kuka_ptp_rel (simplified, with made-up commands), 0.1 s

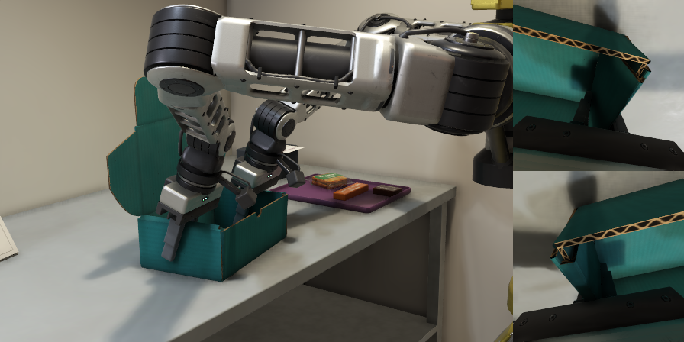R joints 97 19 -120 91 74 -56 77, 520 -65 25, 36 2 -93, -6 100 0, 9. L joints 102 33 -124 102 72 -56 80, 507 157 38, 36 3 -93, -6 100 1, 24. Torso joints 349. Base. Camera -148 971 406, 51 -83 -23, -86 -52 -3

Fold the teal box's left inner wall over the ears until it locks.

R: GRIP(7.1)
L: PTP_REL {A1 -0.10, A2 0.38, A3 -0.14, A4 0.23, A5 -0.56, A6 0.22, A7 0.25}
L: GRIP(17.1)
